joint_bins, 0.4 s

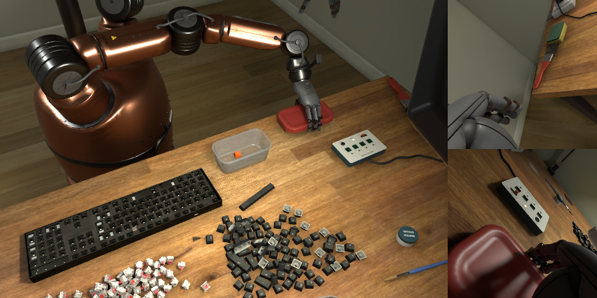R joints -49 104 -84 41 38 66 76, 617 67 15, 0 1 -100, 59 -80 0, 81, tips 13 -20 98, 18 91 103, 3 87 105, -10 85 102. L joints 4 29 -16 84 3 27 -23, 594 337 203, 0 0 -100, -100 0 0, 81, tips 13 10 103, 18 -89 104, 3 -89 105, -11 -90 102. Torso joints 18. Camera 580 -796 770, -16 66 -73, 97 24 0

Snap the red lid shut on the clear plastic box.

128 128 128 128 128 128 128 255 128 128 128 127 129 128 128 126 128 128 128 128 128 128 128 128 128 128 128 255 128 128 128 128 128 128 128 128 128 128 128 128 128
